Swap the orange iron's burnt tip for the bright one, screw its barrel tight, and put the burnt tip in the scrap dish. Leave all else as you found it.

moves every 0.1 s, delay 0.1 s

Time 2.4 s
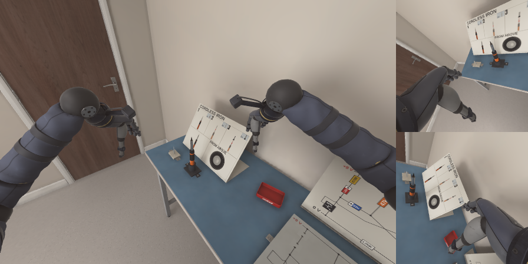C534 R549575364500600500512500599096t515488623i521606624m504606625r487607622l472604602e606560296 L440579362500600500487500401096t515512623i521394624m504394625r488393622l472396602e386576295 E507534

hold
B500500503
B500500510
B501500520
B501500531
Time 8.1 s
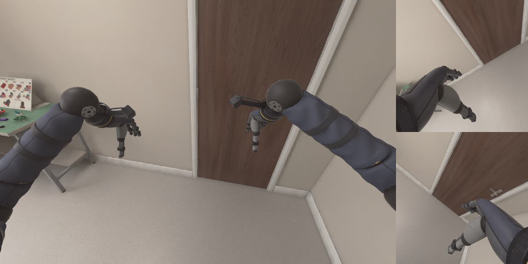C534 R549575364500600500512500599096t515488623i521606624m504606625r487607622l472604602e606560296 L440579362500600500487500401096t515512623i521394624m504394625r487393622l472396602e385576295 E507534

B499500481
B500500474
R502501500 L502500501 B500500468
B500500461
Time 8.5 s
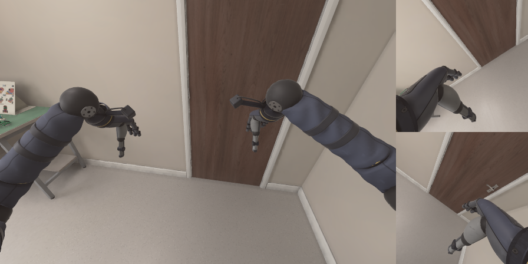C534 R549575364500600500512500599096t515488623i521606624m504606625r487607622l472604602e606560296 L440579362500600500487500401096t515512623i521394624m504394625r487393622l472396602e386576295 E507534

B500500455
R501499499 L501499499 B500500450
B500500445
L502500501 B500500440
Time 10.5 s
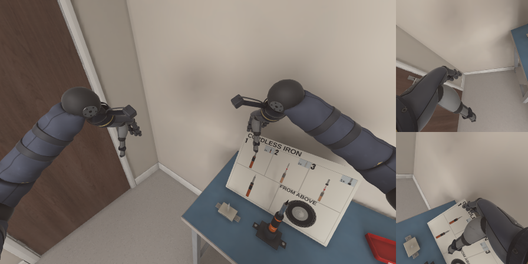C534 R549575364500600500512500599096t515488623i521606624m504606625r487607622l472604602e606560296 L441579362500600500487500401096t515512623i521394624m504394625r488393622l472396602e386576296 E507534

B500500431
B500500435
B500500440
B500500445
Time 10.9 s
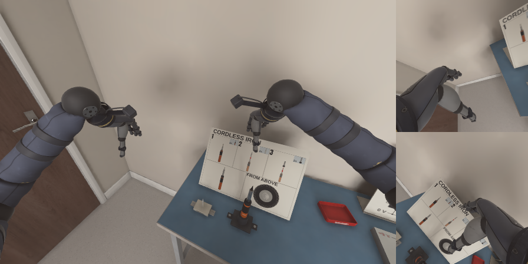C534 R549575364500600500512500599096t515488623i521606624m504606625r487607622l472604602e606560296 L441579362500600500487500401096t515512623i521394624m504394625r487393622l472396602e386576296 E507534

L499500499 B500500450
B500500456
B500500462
R499500500 B500500468
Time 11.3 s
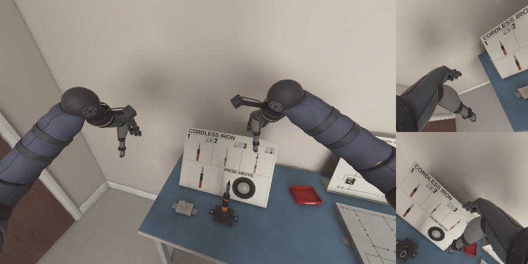C534 R549575364500600500512500599096t515488623i521606624m504606625r487607622l472604602e606560296 L441579362500600500487500401096t515512623i521394624m504394625r488393622l472396602e386576296 E507534

B500500474
R498500500 L499500499 B500500481
B500500488
L498500499 B500500495
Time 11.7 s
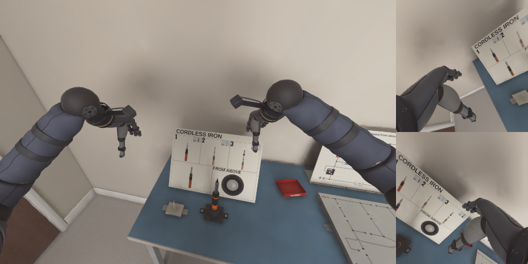C534 R549575364500600500512500599096t515488623i521606624m504606625r487607622l472604602e605560297 L440579362500600500487500401096t515512623i521394624m504394625r488393622l472396602e385576295 E507534

R499499500
L499500500
hold
hold
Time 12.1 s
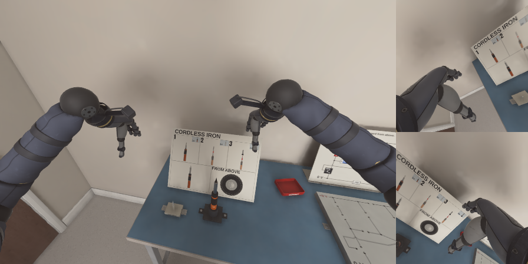C534 R549575364500600500512500599096t515488623i521606624m504606625r487607622l472604602e606560296 L440579362500600500487500401096t515512623i521394624m504394625r488393622l472396602e386576295 E507534

E499501
E489514
E469538
E448562
E441571
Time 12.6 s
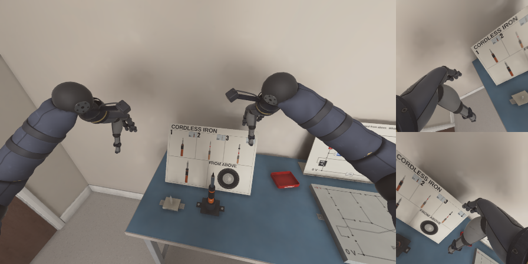C537 R543574367500600500508500600096t515488623i521606624m504606625r487607622l472604602e603559302 L434578360500600500492500400096t515512623i521394624m504394625r487393622l472396602e383575291 E505537

E453557
hold
hold
hold
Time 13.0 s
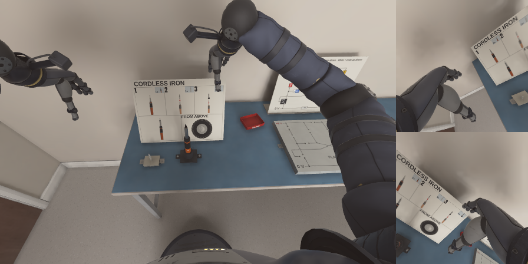C551 R514570377500600500487500599096t515488623i521606624m504606625r487607622l472604602e586555326 L409574347500600500513500401096t515512623i521394624m504394625r488393622l472396602e373571269 E493552

hold
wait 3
Rm500498500
Ri498500500m500481499r500489501l500498501
Ri496500500m500456485r500458494l502476507
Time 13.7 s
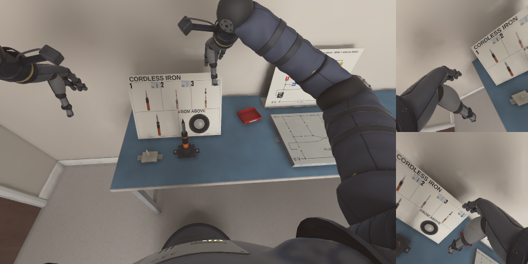C552 R512570377500600500486500599096t515488623i521606624m504605625r487607622l472604602e585555327 L408574346500600500514500401096t515512623i521394624m504394625r488393622l472396602e373571268 E492553

Ri495500500m502444462r502436467l506446496
Rm502457456r503447447l507438468
Ri498500500m502481467r502475453l504461454
Rr501496475l501488464
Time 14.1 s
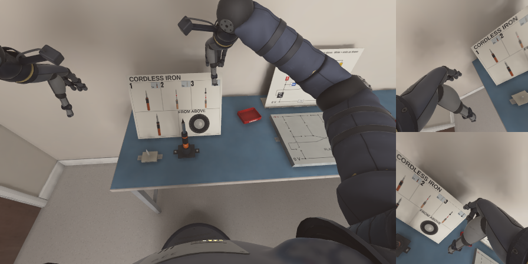C552 R512570377500600500486500599072t515488623i516604624m506545586r490540582l478542588e585555327 L408574346500600500514500401096t515512623i521394624m504394625r487393622l472396602e373571268 E492553

Rm500499493l501500483
Rt500501500i499499500m500500496r500501497l501500495 Lt500499500i500501500m500501500r500501500
R500501498500500501500t500509501i499491501l501500496 L502501499500500499500t500491501i500509501m500509500r500509500l500507504
R500504496500501502500t500512501i500489501l500500498 L504503499501499496500t500489501i500513501m500512500r500512500l500509505
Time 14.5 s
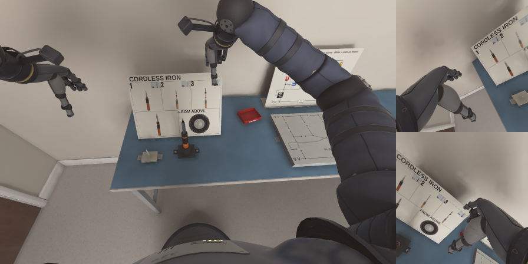C552 R512570377500600500486500599070t515489623i515604624m506544575r490540567l479539561e585555327 L408574346500600500514500401096t515511623i521395625m504394625r488394622l472396602e373571268 E492553

R500506493500502503500t500515501i500485501 L509506498502499492500t500485501i500514501m500512500r500512500l500509504
R500507492500503504500t500513500i500487500 L513509497504498488500t500487500i500512500m500512500r500512500l501510504
R500509490500504505500t500513500i500487500 L516512496504498486500t500487500i500512500m500512500r500512500l501508503
R500511487501505506500t500514500i500488500 L518513496505498484500t500487500i500511500m500512500r500512500l500510502
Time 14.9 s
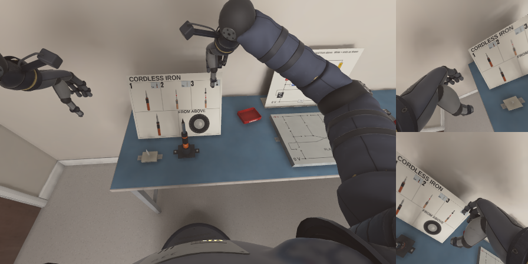C552 R512573374494600500490499599042t515507624i515585625m506544575r490541566l478539560e588558325 L414578345517598505517502401064t515493624i521414625m504412625r488412622l472409609e372575263 E492553

R500513484501505508500t500503500i500498500 L519514497505498484500t500494500i500505500m500511500r500511500l500511501
R500514483500505508500t500514499i501487499m500500498r500500498l500500499 L520514496505498484500t500496500i500505500m500505500r500505500l500509500
R501514484500505508500t500501500i500496500m500500499r500499500l501500500 L520514496505497483500t500498500i500504500m500504500r500504500l500502499
R500515483500505508500t500503500i500496500 L519514496504497483500t500497500m500502500l500501499
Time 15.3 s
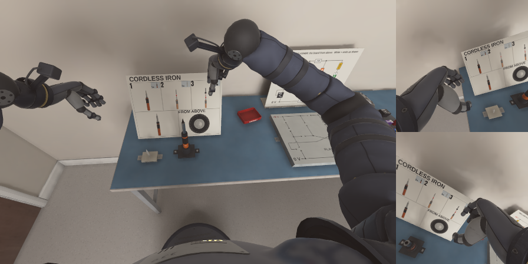C552 R511578368484599502497498600027t515518624i515575625m506544574r490541565l478539559e591563323 L422583344537592512520505402049t515486624i521421626m504421625r488421622l473421610e372581256 E492553

R500516483501506509500t500505499i500494499 L519514496504498483500t500496500
R500516482501506509500t501520496i502480495m500500498r500501498l500500498 L519515496505498483500t501487498i500507499m500505499l500501500
R500515482500506508500t500504500i500495500m500500501r500501500l499500500 L520515496505498483500t500499500i500500499m500501500
R500515483500505508500t500495501i499507501l500500501 L520515496505497484500i500499500
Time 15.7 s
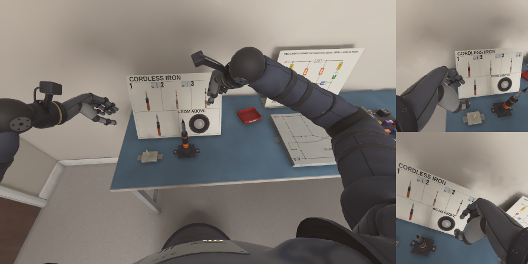C552 R511586359470595505507497600007t516530622i517561623m506544572r490540565l479539558e597572317 L433589343561577521526505404035t516477624i521428625m504426625r488423622l473421609e376592245 E492553

R500515483501505509500t499489502l500500501 L520515496505497484500t499506501
R500516482501506509500i499508501e511512487 L520516496505498484500m500499500
R500516482500506508500 L520516496505498483500
R499517483500505508500 L520516496504497483500
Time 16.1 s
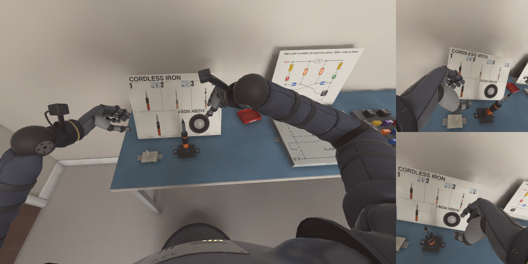C552 R510592353459591509515497599024t515520624i515574625m506544574r490541566l478539560e601576313 L441595342575560527530506405043t515482624i521424625m504424625r488423622l473421609e382600239 E492553

R498518483500506509500 L520516496504497483500
R498518483500506509500 L520516496505498484500
R494519486501505507500 L521516496505498484500
R489521492501503505500 L521515496505498484500
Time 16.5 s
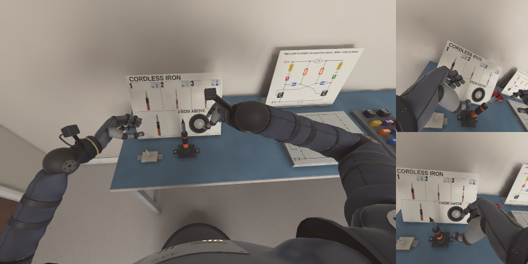C552 R509599345449585513524499597025t515519624i515575625m506544574r490541566l478539560e604583307 L450601340586538534535504406043t515482625i521424625m504424625r488423622l473421609e392611230 E492553

R484523497500502504500 L521516497505498483500
R482524500500502503500 L521517497504498483500
R482522502 L524520499504497484500
R483520503e485511502 L530525502504498486500
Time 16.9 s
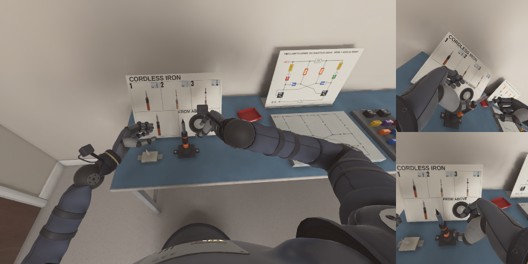C552 R501610345445582516527500596025t515519624i515575625m506544574r490541566l478539560e598593304 L461608339592510539539501408043t515482625i521424625m504424625r488423622l473421609e405618222 E492553

R484516504e486508504 L533531506503498490500
R485513505e486507503 L533534512
R486511504e487507502 L530531513500500499500
R488508504e488505503 L525524511
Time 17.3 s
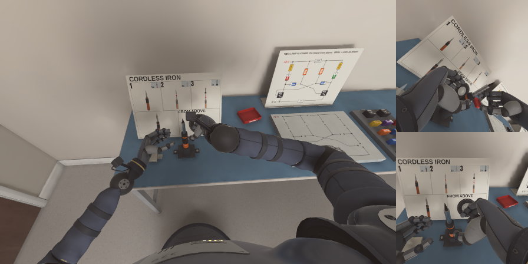C552 R494616346445582516527500596025t515519624i515575625m506544574r490541566l478539560e592597305 L476621343591500541541500409043t515482625i521424625m504424625r488423622l473421609e404619232 E492553

R489505503 L521517509
R489503502 L520512508
R491502502 L516508507
R492502502 L513506506
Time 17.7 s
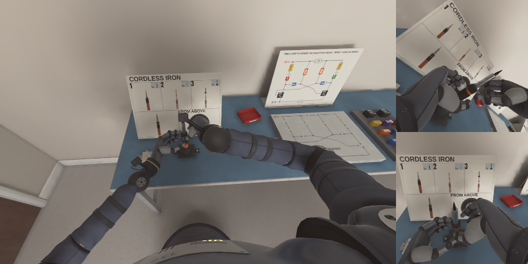C552 R489618348445582516527500596025t515519624i515575625m506544574r490541566l478539560e587598307 L484627347591500540540500409043t515482625i521424625m504424625r488423622l473421609e409621238 E492553

R495502502 L509505504
R497501501 L505503502
R498500500
hold
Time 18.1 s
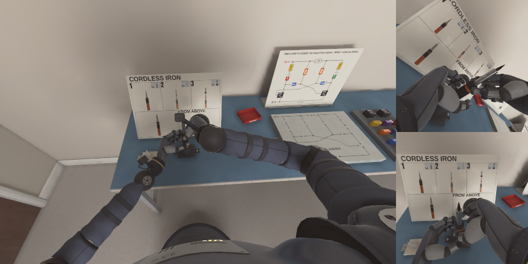C552 R488619348445582516527500596025t515519624i515575625m506544574r490541566l478539560e586599307 L487628348591500540540500409043t515482625i521424625m504424625r488423622l473421609e412623239 E492553

hold
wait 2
Lt500494500i500505500m500505500r500505500l500505500
hold
L499500500i500505500m500505500r500505500l500505500
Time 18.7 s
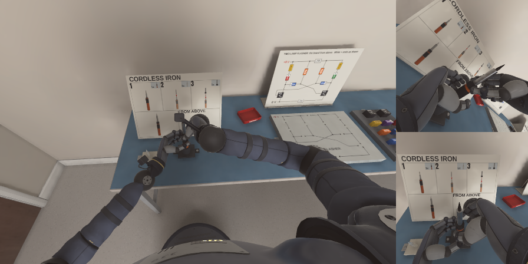C552 R488619348445582516527500596025t515519624i515575625m506544574r490541566l478539560e586599307 L487628348591500540540500409039t515480625i521426625m504426625r488425622l472423609e412623239 E492553

Lt500495500i500505500m500505500r500505500l500505500
Lt500496500i500505500m500505500r500505500l500505500
Lt500496500i500505500m500505500r500505500l500505500
Lt500495500i500505500m500505500r500505500l500505500
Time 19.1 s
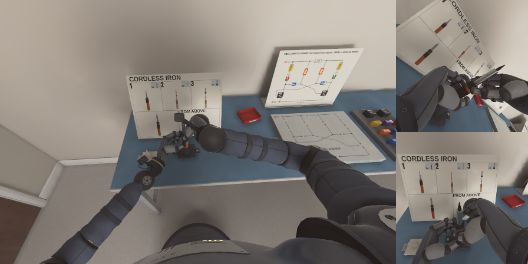C552 R488619348445582516527500596025t515519624i515575625m506544574r490541566l478539560e586599307 L487628348591500540540500409026t515474625i521433625m504433625r488431622l472430609e411622239 E492553

Lt500495500i500505500m500505500r500505500l500505500
Lt500499500i500506500m500505500r500505500l500505500
Lt500492498i500504499m500502499r500506500l500505500
Lt502478493i500509497m500504498r500503499
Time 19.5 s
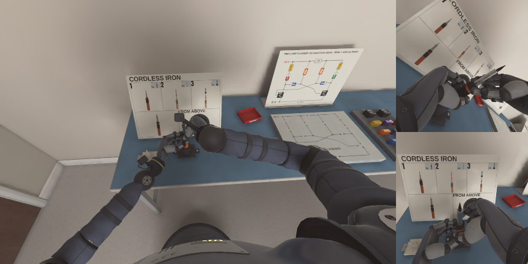C552 R488619348445582516527500596025t515519624i515575625m506544574r490541566l478539560e586599307 L486628348591500540540500409021t515474625i521437626m504437626r488437622l472436609e411622239 E492553

Lt504466486i499514494m500506497r500504498
Lt504466485i499516493m500508496r500506498
L499500499t503468486i499519493m500510496r501506498l500502500
L498501499t503469487
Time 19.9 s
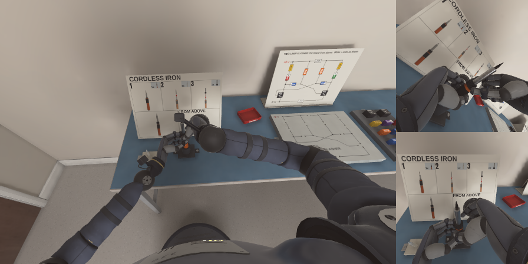C552 R488619348445582516527500596025t515519624i515575625m506544574r490541566l478539560e586599307 L486628348591500541541500409017t516468624i521436625m504436625r487436622l472438609e411622240 E492553

L498501498t503470487m501511496r501507498
hold
L498501498
L497501499
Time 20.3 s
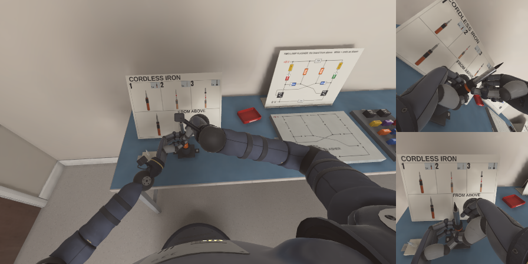C552 R488619348445582516527500596025t515519624i515575625m506544574r490541566l478539560e585599307 L486628348591500540540500409017t516468624i521436626m504436625r487436622l472440609e410622240 E492553

hold
hold
hold
R498500499500500498500t500505500i500495500
R497500499499500496500
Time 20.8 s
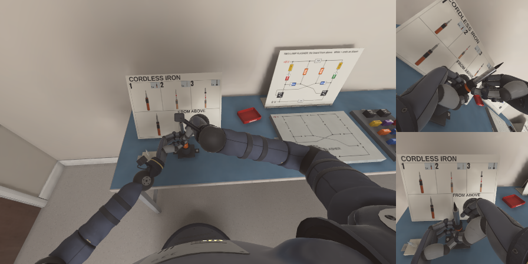C552 R488619348445582516527500596025t515519624i515575625m506544574r490541566l478539560e585599307 L486628348592500540540500408017t516469624i521436626m504436625r487436622l472440609e410622240 E492553

Rt500505500i500495500
Rt500504500i500495500
Rt500504500i500495500
Ri500495500
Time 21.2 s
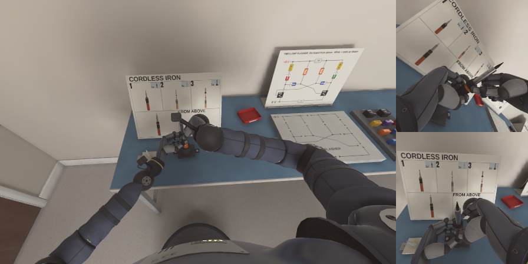C552 R487619348448584515527500596015t515526624i515568626m506544574r490541566l478539560e583599308 L486628348592500540540500408017t516469624i521436626m504436625r487436622l472440609e410622240 E492553

Rt500504500i500495500
Rt500499500i500495500
Ri500494500
Rt500505499i500495499 Lt502470488r501508497
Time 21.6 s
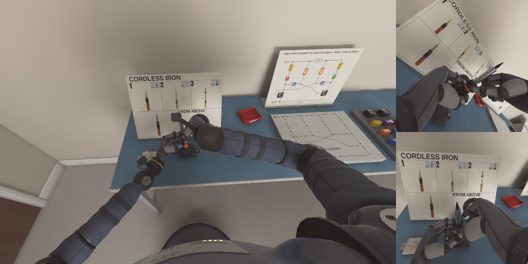C552 R487619348448584515528500596013t515525624i515563626m506544574r490541566l478539560e583599308 L486628348592500540540500408017t516469624i521436626m504436625r487436622l472440609e410622240 E492553

Rt501516496i502486495m500500497r500500498l501500498
Rt502525492i504478490r500500497
Rt503526491i505476489m500500497l501501497
Rt503526491m500500497r500500497
Rm500500497r500500497l501500497
Rm500500497l500500498
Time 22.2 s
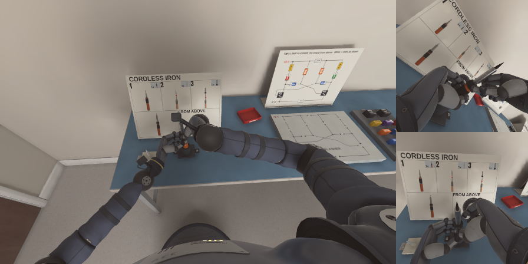C552 R487619348448584515527500596010t515528624i515561625m506544571r490541563l479540557e583599308 L486628348592500540540500408017t516469624i521437626m504436625r488436622l472440609e409622240 E492553

Ri504476490m500500497r500500497l500500498
R499499500500499500500m500500497l500500498
R499499501500493500500
R497499501500486500500m500500497r500501497l500501498
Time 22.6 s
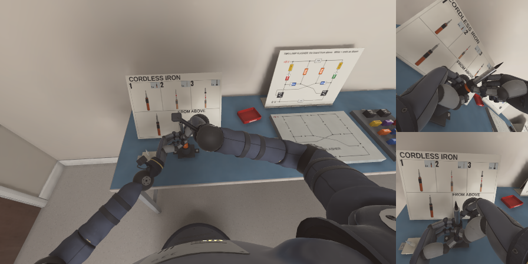C552 R487619348448584514526500597009t515528624i526560625m506544567r490540559l479540554e585598308 L485628348591500540540500409017t516469624i521437626m504436625r488436622l472440609e409622240 E492553

R498500502500484500500t505526491i493477489m500500497l500501498
R501500503500484500500e519485502
R502501503500483500500t508525491m500501498r500501499l500501499
R503502503499483499500t509526491i498479491
